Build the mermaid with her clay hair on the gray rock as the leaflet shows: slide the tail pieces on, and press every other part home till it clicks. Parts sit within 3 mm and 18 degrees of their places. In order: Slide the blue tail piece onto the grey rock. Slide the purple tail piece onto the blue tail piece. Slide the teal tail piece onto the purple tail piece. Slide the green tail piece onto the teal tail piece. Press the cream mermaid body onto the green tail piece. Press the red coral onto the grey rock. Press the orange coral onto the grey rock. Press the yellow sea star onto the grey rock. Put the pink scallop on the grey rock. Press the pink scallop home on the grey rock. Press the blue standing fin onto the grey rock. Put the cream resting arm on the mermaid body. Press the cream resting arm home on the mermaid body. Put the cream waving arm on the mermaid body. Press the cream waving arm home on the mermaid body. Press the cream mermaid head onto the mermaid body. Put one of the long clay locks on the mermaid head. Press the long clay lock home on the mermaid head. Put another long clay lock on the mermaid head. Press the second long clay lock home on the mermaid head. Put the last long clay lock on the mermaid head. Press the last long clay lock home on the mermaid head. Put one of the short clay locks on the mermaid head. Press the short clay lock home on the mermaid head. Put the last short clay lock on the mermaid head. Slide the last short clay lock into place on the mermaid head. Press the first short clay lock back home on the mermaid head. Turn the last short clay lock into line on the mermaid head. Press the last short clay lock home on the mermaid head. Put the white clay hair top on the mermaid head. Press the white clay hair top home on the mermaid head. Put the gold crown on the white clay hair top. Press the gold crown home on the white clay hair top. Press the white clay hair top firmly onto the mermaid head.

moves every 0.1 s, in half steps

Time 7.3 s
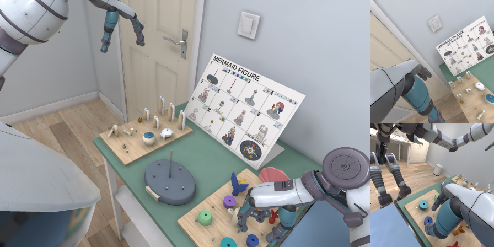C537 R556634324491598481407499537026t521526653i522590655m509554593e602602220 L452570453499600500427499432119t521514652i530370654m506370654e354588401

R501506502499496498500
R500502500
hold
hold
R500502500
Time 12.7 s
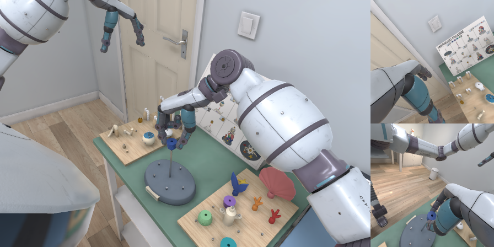C537 R500607372492598481407500536012t521535653i523579655m509556579e584587284 L452570453499600500427499432119t521514652i530370654m506370654e354588401

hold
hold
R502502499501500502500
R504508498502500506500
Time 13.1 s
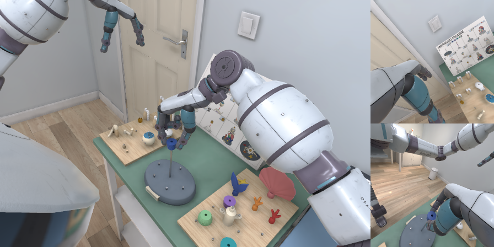C537 R500607372492598481407499536012t521535653i523579655m509556579e585587284 L452570453499600500427499432119t521514652i530370654m506370654e354588401

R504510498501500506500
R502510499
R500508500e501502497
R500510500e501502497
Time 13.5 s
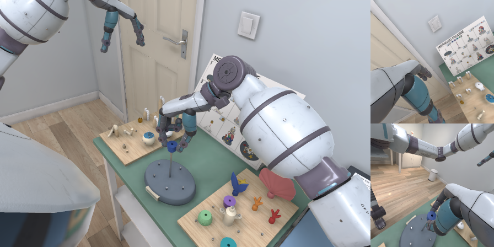C537 R500609371489598481407497536012t521535653i523579655m509556579e585590283 L452570453499600500427499432119t521514652i530370654m506370654e354588401

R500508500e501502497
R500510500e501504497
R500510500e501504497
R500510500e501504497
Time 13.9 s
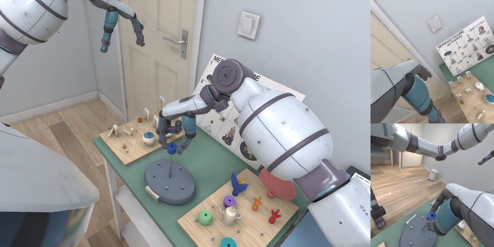C537 R500611371489598481407497536012t521535653i523579655m509556579e585591282 L452570453499600500427499432119t521514652i530370654m506370654e353588401

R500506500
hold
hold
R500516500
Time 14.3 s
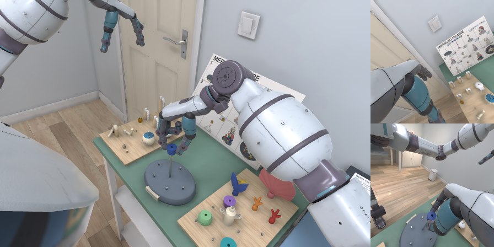C537 R500612371489598481407497536012t521535653i523579655m509556579e585591282 L452570453499600500427499432119t521514652i530370654m506370654e353588401

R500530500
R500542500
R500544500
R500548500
